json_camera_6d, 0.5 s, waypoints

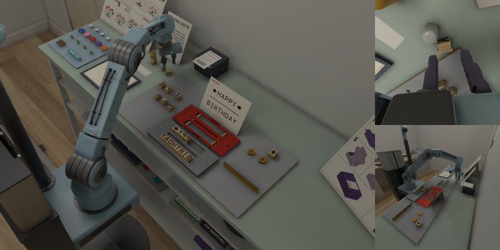R -101 -281 1638, 1 67 74, 97 -19 16, 34. Camera 1087, 0 -67 -74
{"arm": {"position": [-0.101, -0.281, 1.638], "rotation": [-0.249, -0.720, 0.648, 0.968, -0.190, 0.161], "gripper": 0.034}}

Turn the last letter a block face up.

{"arm": {"position": [-0.101, -0.252, 1.664], "rotation": [-0.242, -0.719, 0.652, 0.970, -0.178, 0.163], "gripper": 0.034}}
